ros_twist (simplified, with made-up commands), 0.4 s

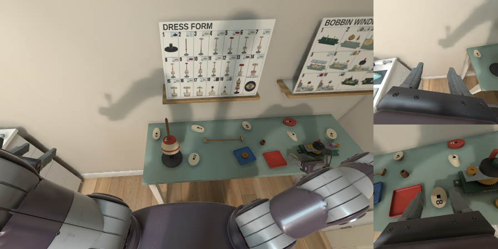R 384 -599 48, 79 6 -61, 7 -100 -1, 63. L 284 438 371, 83 14 -54, -8 -93 -37, 61. Base. Camera 17 -5 802, 63 -3 -77, -4 -100 0

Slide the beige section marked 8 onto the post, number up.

right_twist: {linear: {x: 0.023, y: -0.009, z: -0.037}, angular: {x: 0.00, y: 0.00, z: -0.02}}
right_gripper: {position: 0.063}
left_twist: {linear: {x: 0.000, y: 0.000, z: 0.000}, angular: {x: 0.00, y: 0.00, z: 0.00}}
left_gripper: {position: 0.061}
cmd_vel: {linear: {x: 0.000, y: 0.000}, angular: {z: 0.000}}
